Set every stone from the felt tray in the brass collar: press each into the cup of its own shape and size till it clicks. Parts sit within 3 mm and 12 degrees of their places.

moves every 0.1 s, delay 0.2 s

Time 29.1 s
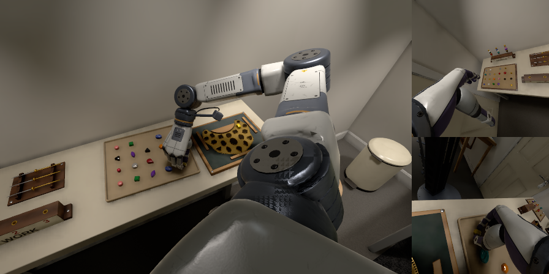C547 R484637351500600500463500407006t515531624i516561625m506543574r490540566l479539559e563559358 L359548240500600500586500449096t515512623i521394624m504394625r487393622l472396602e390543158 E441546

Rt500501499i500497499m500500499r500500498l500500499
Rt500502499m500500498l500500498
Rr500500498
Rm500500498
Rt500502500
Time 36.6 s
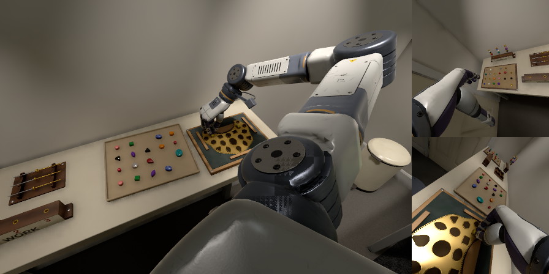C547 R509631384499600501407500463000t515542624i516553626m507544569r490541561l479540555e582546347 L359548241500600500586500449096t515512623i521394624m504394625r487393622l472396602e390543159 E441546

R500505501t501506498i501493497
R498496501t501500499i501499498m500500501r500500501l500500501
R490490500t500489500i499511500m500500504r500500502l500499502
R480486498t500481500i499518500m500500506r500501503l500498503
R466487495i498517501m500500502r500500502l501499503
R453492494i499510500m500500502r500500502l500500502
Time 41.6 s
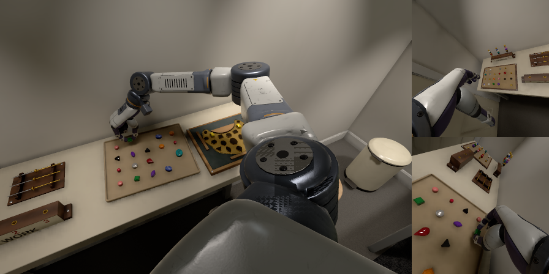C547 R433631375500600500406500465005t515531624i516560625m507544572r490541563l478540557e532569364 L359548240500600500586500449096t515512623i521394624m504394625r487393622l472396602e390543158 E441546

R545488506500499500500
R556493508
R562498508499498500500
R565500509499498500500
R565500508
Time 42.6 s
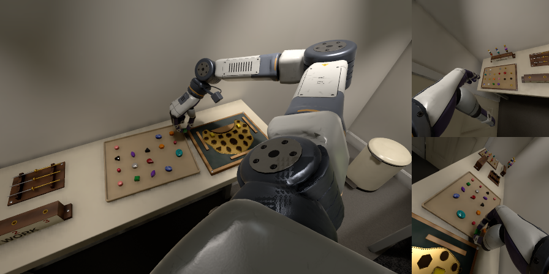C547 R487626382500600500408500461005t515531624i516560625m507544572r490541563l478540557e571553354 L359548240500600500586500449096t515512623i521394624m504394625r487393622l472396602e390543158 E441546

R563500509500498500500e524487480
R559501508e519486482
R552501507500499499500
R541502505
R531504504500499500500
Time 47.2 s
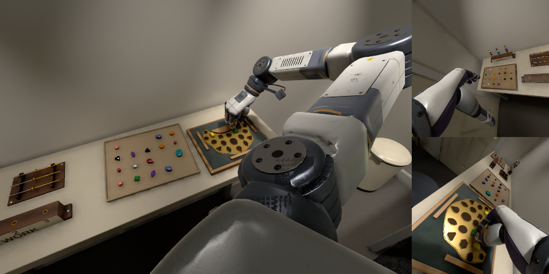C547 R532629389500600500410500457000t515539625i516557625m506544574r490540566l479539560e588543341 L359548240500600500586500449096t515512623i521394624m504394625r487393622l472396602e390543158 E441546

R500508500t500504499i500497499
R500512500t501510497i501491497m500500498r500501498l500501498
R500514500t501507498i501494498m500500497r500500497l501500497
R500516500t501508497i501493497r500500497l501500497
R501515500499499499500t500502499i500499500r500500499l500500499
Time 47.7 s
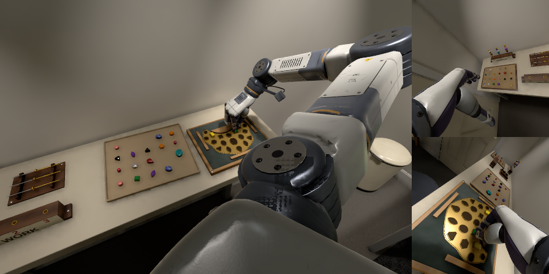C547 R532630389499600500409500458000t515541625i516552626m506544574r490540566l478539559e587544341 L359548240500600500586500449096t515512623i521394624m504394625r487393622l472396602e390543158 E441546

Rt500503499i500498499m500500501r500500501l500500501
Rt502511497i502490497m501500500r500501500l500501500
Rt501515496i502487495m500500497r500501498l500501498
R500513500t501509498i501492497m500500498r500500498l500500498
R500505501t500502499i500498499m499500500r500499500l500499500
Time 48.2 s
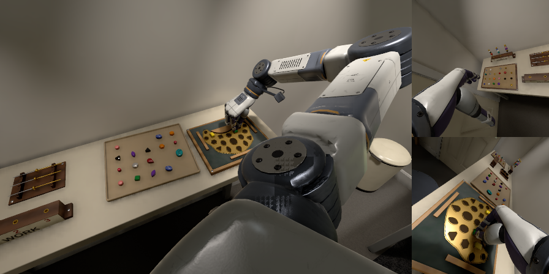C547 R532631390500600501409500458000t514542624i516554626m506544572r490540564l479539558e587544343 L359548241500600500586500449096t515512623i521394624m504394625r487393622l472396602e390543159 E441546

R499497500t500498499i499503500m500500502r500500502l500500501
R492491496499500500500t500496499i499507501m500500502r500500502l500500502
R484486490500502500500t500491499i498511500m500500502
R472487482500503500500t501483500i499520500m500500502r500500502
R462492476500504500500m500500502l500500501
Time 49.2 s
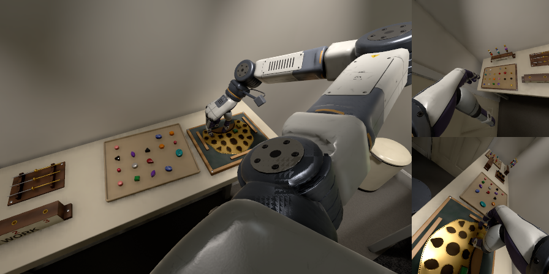C547 R511626376500600500407500464019t515523624i516571625m506544574r490540565l478539559e587541341 L359547240500600500586500449096t515512623i521394624m504394625r487393622l472396602e390543158 E441546

R445500466500506501500
R444500466500506500500
R445500467500507500500
R444500466500507501500
R445500467500507501500
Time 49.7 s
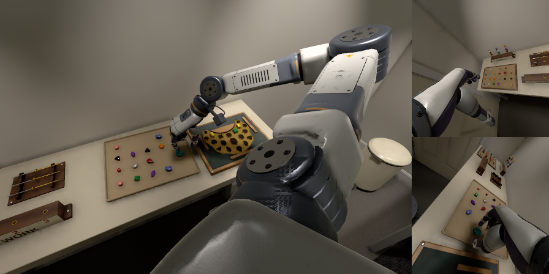C547 R483626359500600500403501474020t515522624i516571625m506544574r490540566l479539559e578546349 L359548240500600500586500449096t515512623i521394624m504394625r487393622l472396602e390543158 E441546

R450503469500506500500
R457507474500506500500
R465509479500505501500
R473509484e471519507
R481508489500502500500
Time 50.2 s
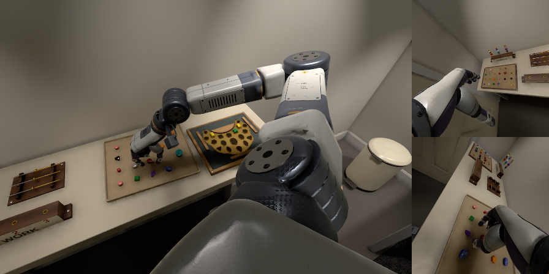C547 R458627343501600500401501485020t515522625i516571625m506544574r490540566l479539559e561562359 L359548240500600500586500449096t515512623i521394624m504394625r487393622l472396602e390543158 E441546

R488507493
R494506495500501500500
R497504498
R499502499
hold
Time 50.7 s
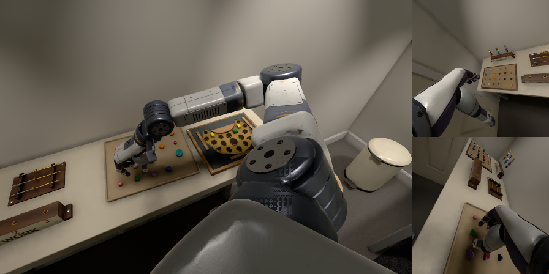C547 R448631338500600500401500489020t515522624i516571625m506544574r490540566l479539559e551569361 L359548240500600500586500449096t515512623i521394624m504394625r487393622l472396602e390543158 E441546

hold
hold
hold
R500507500t500511500i500489500
R500514499t501503500i500499500
R500515499t500504500i499497500
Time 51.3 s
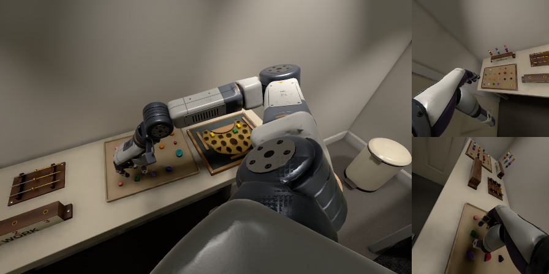C547 R448632337500600500401500489020t515522625i516571625m506544574r490540566l479539559e551570361 L359548240500600500586500449096t515512623i521394624m504394625r487393622l472396602e390543158 E441546

R500511500t500505500i500495500
Rt500505500i500495500
R500502500t500505500i500494500
Rt500503499i500497499
Rt500501500i500499500
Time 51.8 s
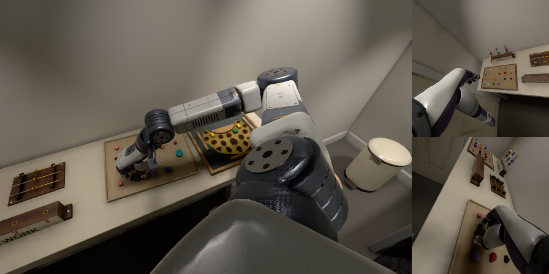C547 R448637337500600500401500489006t515532625i516562626m506544574r490540566l479539559e550572361 L359548240500600500586500449096t515512623i521394624m504394625r487393622l472396602e390543158 E441546

Rt500502499i500498499m500500499l500500499
Rr500500499
Rt500503499i500497499m500500498r500500498l500500498
Ri500498500
hold
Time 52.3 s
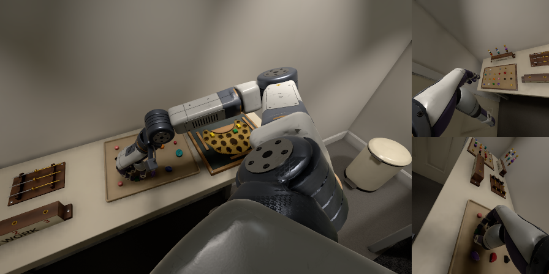C547 R448637337500600500401500489005t515532624i515561625m506544573r490540565l479539559e550572361 L359548240500600500586500449096t515512623i521394624m504394625r487393622l472396602e390543158 E441546

hold
R500497500
R500494500
R500487500
R500484500
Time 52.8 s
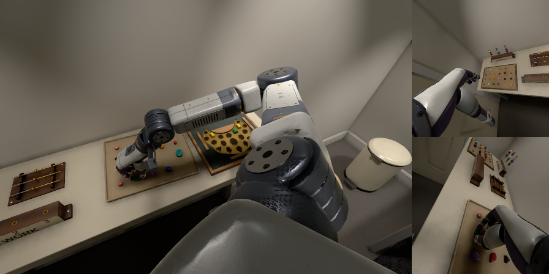C547 R448636337500600500401500489005t515533624i515561626m506544572r491540564l479540557e550572361 L359548240500600500586500449096t515512623i521394624m504394625r487393622l472396602e390543158 E441546

R500487500
hold
hold
hold
R507494504500499500500
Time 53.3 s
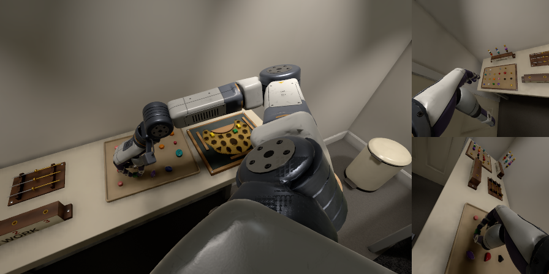C547 R448631337500600500401500489005t515533624i515561626m506544572r491540564l479540557e551570361 L359548240500600500586500449096t515512623i521394624m504394625r487393622l472396602e390543158 E441546

R516488510500498500500
R527486518500497500500
R537488523500495500500
R545493528500494500500
R550498532500493500500
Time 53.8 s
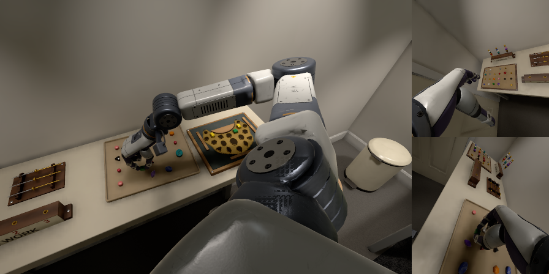C547 R456627342500600500401500485005t515533624i515561626m506544572r491540564l479540557e557565360 L359548240500600500586500449096t515512623i521394624m504394625r487393622l472396602e390543158 E441546

R553500534499493500500
R553500534499493500500
R553500534500493500500e526477480
R552501533500493500500e523483481
R553500534500493500500e521489482
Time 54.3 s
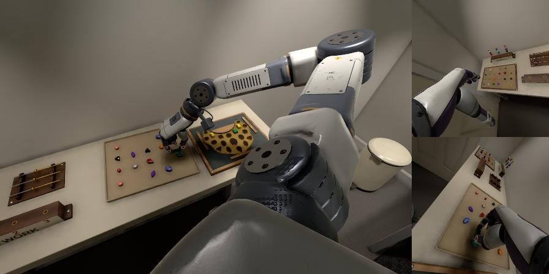C547 R481626358500600500403500474005t515533624i515561626m506544572r491540564l479539557e576547351 L359548240500600500586500449096t515512623i521394624m504394625r487393622l472396602e390543158 E441546

R552500533500493500500
R548500531500493500500
R542501527500494499500
R533502521500495499500
R526504516
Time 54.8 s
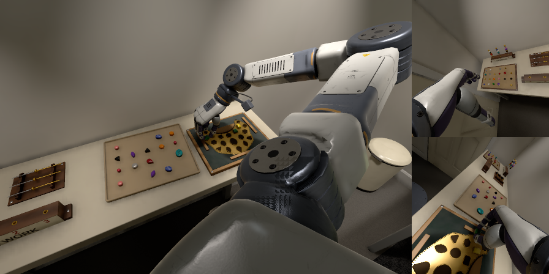C547 R506626375499600500407499463005t515533624i515561626m506544572r491540564l479539557e585542343 L359548240500600500586500449096t515512623i521394624m504394625r487393622l472396602e390543158 E441546

R517506511500498500500
R512506508
R506505504500499499500
R504504502
hold
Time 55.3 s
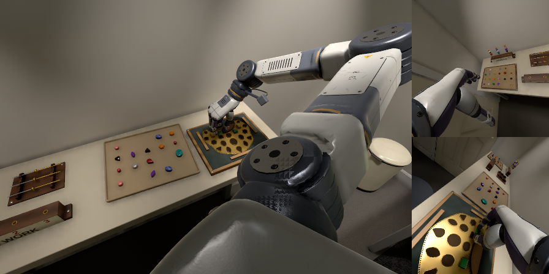C547 R517628381499600500409499460005t515533624i515561626m506544572r491540564l479539557e586542342 L359548240500600500586500449096t515512623i521394624m504394625r487393622l472396602e390543158 E441546

hold
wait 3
R500503500
R500506500
R500508500
R500507501
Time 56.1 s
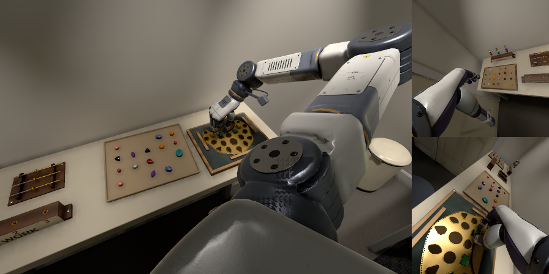C547 R518629381500600500409500459005t515533624i515561626m506544572r491540564l479539557e586542342 L359548240500600500586500449096t515512623i521394624m504394625r487393622l472396602e390543158 E441546

R500506501
R500505500
hold
hold
hold
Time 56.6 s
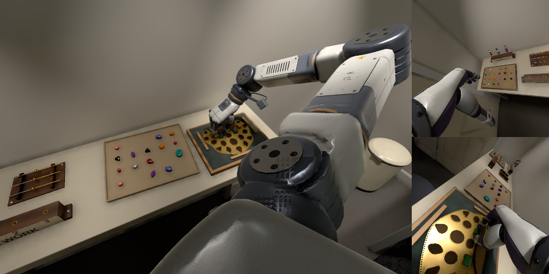C547 R518633382500600500409500459005t515533624i515561626m506544572r491540564l479539557e585543343 L359548240500600500586500449096t515512623i521394624m504394625r487393622l472396602e390543158 E441546

Rt500501500i500499500
R500500500t501500500i500499500
R500499500t500498500i500502500
R500498500t500497500i500503500
R500494500
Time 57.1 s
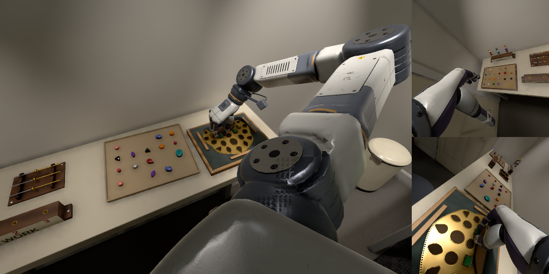C547 R517633382500600500409500459005t515532624i515561626m506544572r491540564l479539557e585543343 L359548240500600500586500449096t515512623i521394624m504394625r487393622l472396602e390543158 E441546

R500490500t500499500i500503500m500500501r500500501l500500501
R500491501
R500495501m500500502r500500502l500500502
R500498501i499500500
R500499501
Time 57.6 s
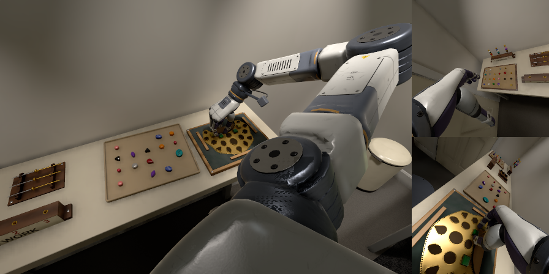C547 R518630382500600500409500459009t515530624i516564626m506544573r491540564l479539558e586543342 L359548240500600500586500449096t515512623i521394624m504394625r487393622l472396602e390543158 E441546

hold
Rt500499500
hold
Rt500505500i501494500
Rt500505500
Rt500505500i501493500
Rt500504500i501493500
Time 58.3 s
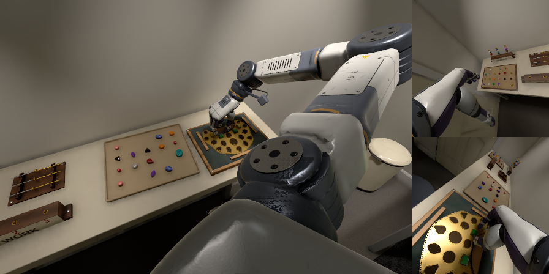C547 R517629382500600500409500459009t515530624i515563626m506544574r491540566l479539559e586543342 L359548240500600500586500449096t515512623i521394624m504394625r487393622l472396602e390543158 E441546

Rt500504500i501494500
Rt500504500i501494499
Rt500504500i500496499
Rt500504500
R500503500t500505500
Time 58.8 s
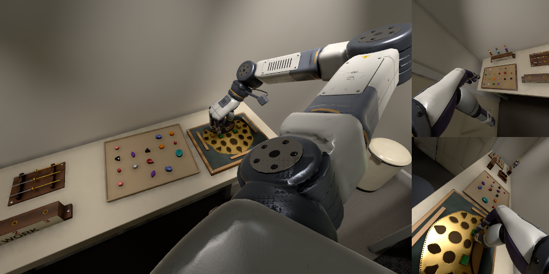C547 R517629382500600500409500459000t515537624i517553626m506544574r491540566l479539559e586543342 L359548240500600500586500449096t515512623i521394624m504394625r487393622l472396602e390543158 E441546

R500508500t500503499i500496499
R500513500t501508497i502491497m500500498r499500498l500500499
R500515500t500505498i501493498m500500497r500500497l500500497
R501515500500499500500t501510497i502490497m500500497
R502515500m500500497r500500497
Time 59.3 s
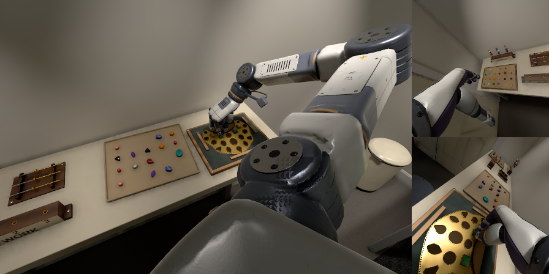C547 R517631382500600500409500459000t515540625i517551625m506544574r490540565l479539559e585543343 L359548240500600500586500449096t515512623i521394624m504394625r487393622l472396602e390543158 E441546

Rt501509497i501493497m500500497l500501498
Rr500501498
hold
R502513501i501493498r500501499
R502505501t500502499i500501500m500500501r500500501l501499501
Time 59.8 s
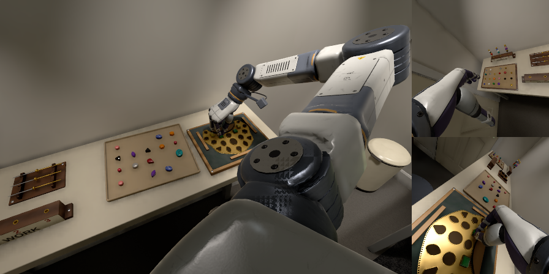C547 R517631383499600501409499459000t515539625i517550625m506544569r490540561l478540555e585544345 L359548241500600500586500449096t515512623i521394624m504394625r487393622l472396602e390543159 E441546

R501496500499500499500t500490500i499513501m500500504r500500502l501499503
R493490497499502500500t500482500i498522500m500500505l500499504
R483486493500504500500t500483500i498521500m500500505r500500502l500499503
R471487487501506500500t500489500m500500502r500500502l500500502
R461492483500507500500
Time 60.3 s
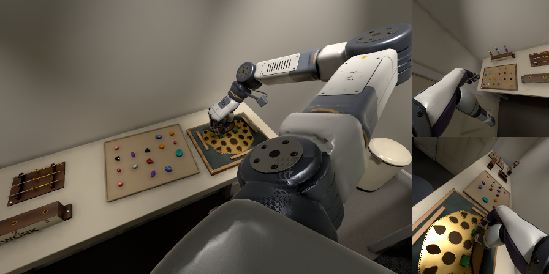C547 R516629381500600499409500460006t515531624i516560626m506544572r490541563l479539558e585543342 L359548240500600500586500449096t515512623i521394624m504394625r487393622l472396602e390543157 E441546

R452497479500509500500r499500502
R446500477500511500500
R444501476500511500500
R443500475500511501500
R443499475500512501500
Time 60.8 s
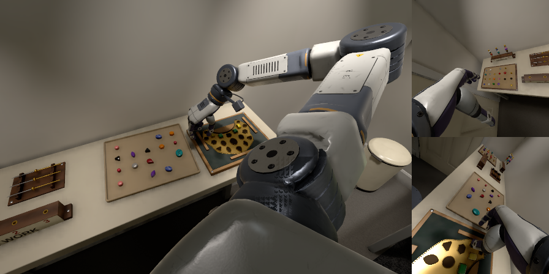C547 R496626373500600500404500473023t515520624i515573625m506544574r490541565l479539560e582543346 L359548240500600500586500449096t515512623i521394624m504394625r487393622l472396602e390543158 E441546

R442499475500512501500
R443500476500512500500
R444501477500512500500
R449504479500511500500
R456507482501509501500
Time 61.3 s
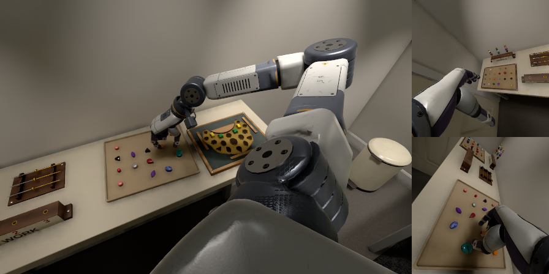C547 R468626360500600500400500492023t515520624i515573625m506544574r490541565l479539560e569554355 L359548240500600500586500449096t515512623i521394624m504394625r487393622l472396602e390543158 E441546

R465509485501507501500
R472509488500506500500
R481508492500504500500
R487507495500503500500
R494505497
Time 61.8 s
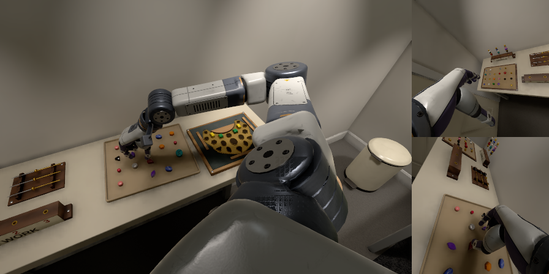C547 R447629352500600500400500506023t515520624i515573625m506544574r490541566l479539560e552569361 L359548240500600500586500449096t515512623i521394624m504394625r487393622l472396602e390543158 E441546

R497504498
hold
hold
hold
hold
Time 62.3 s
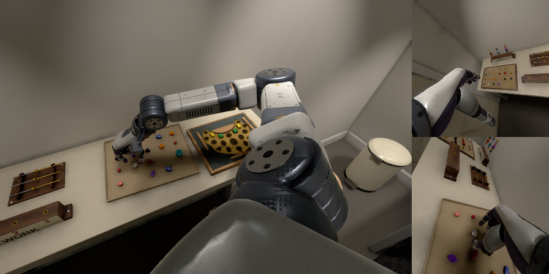C547 R443632350500600500400500509023t515520624i515573625m506544574r490541566l479539560e548572361 L359548240500600500586500449096t515512623i521394624m504394625r487393622l472396602e390543158 E441546

R500500500
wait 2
R500507500t500511500i500489500
R500514500t500503500i500498500l500500499
R500515499t500504500i500496500l500499500e498502500
R500511500t500504500i500495500
Rt500504500i500495500l501500500
R500503500t500505500i500495500
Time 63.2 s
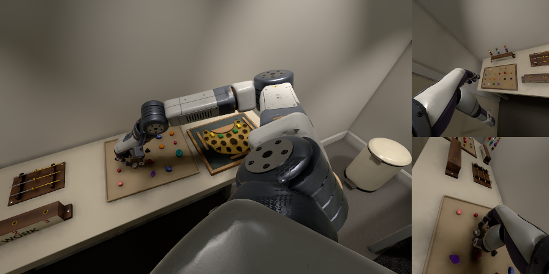C547 R443636350500600500400500509016t515525624i515568625m506544574r490541566l478539560e548573361 L359548240500600500586500449096t515512623i521394624m504394625r487393622l472396602e390543158 E441546

Rt500502499i500497499
Rt500502499i500497499m500500499r500500499l500500499
Ri500497499m500500498r500500498l500500498
Rt500502500
Rm500500498
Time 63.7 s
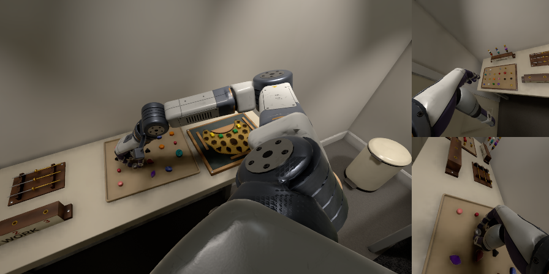C547 R443637350500600500400500509008t515530624i515562625m506544573r490541565l479539559e547573361 L359548240500600500586500449096t515512623i521394624m504394625r487393622l472396602e390543158 E441546

hold
hold
R500499500r500500499
R500497500
R500494500
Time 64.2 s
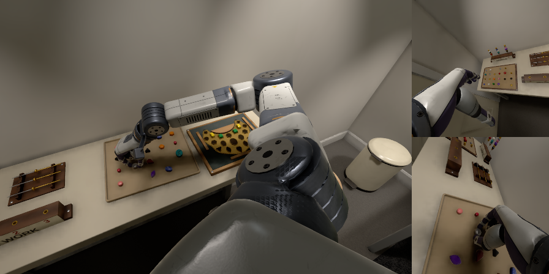C547 R443637350500600500400500509008t515530624i515562625m506544571r490541564l479539558e547573361 L359548240500600500586500449096t515512623i521394624m504394625r487393622l472396602e390543158 E441546

R500488500
R500483500
R500487500
hold
hold
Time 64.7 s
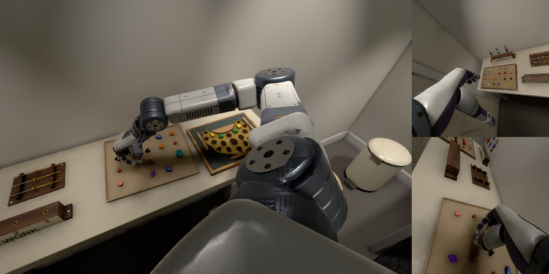C547 R443632350500600500400500509008t515530624i515562625m506544571r490540563l479539557e548572361 L359548240500600500586500449096t515512623i521394624m504394625r487393622l472396602e390543158 E441546

hold
R508494504
R519488508
R533485513
R544488517
R554493522
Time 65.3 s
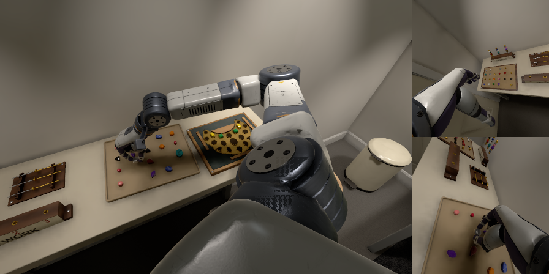C547 R446629351500600500400500509008t515530624i515562625m506544571r490540563l479539557e552569361 L359548240500600500586500449096t515512623i521394624m504394625r487393622l472396602e390543158 E441546

R559497524
R563500526
R562500525e538460473
R563500526e532466472
R562500526e530473471
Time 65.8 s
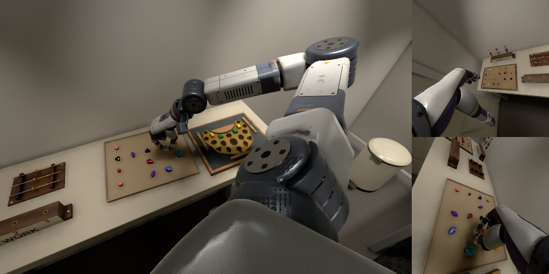C547 R473626362500600500400500509008t515530624i515562625m506544571r490540563l479539557e573549353 L359548240500600500586500449096t515512623i521394624m504394625r487393622l472396602e390543158 E441546

R564500527e528482471
R562500526e527494472
R556500523
R549501519
R539503516
